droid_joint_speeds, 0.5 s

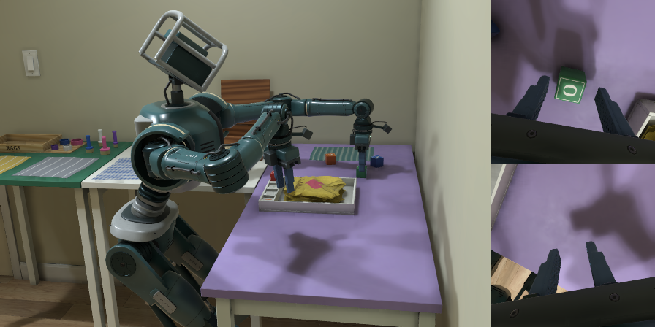R joints 99 46 -79 124 102 -95 35, 364 -133 936, 8 9 -99, 70 -71 -1, 35. L joints 86 47 -83 60 86 -92 9, 571 398 826, 0 0 -100, -6 -100 0, 62. Torso joints 265. Base. Camera 582 -1645 1497, -20 93 -31, 98 20 -5

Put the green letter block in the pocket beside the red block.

[0.00, 0.00, 0.00, 0.00, 0.00, 0.00, 0.00, 0.68, -0.06, -0.01, 0.00, -0.01, -0.02, 0.06, 0.00, 0.44, 0.000, 0.000, 0.000, 0.000]
